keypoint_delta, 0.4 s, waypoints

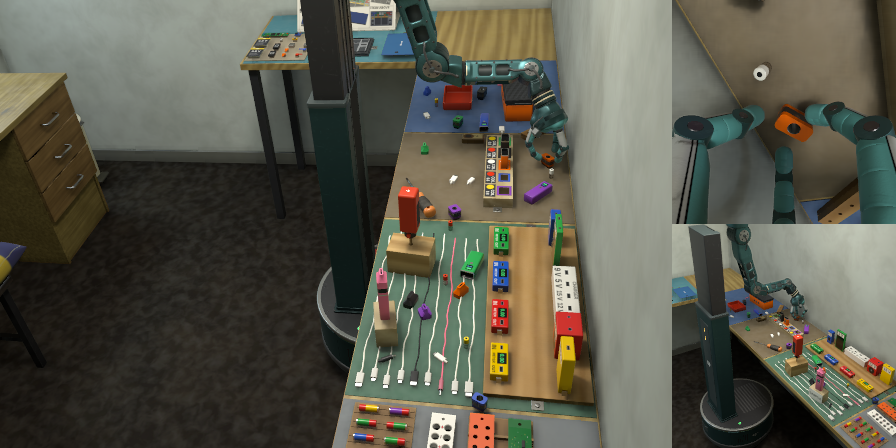R 494 1102 1673, 11 99 -4, -44 8 90, 45, tips 0 -30 153, 27 16 152, -27 16 152. Base. Camera 1148, -6 61 79, 99 10 0

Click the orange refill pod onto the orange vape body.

R500519500488503527513498474t500513500i487492500m513492500 B500500500
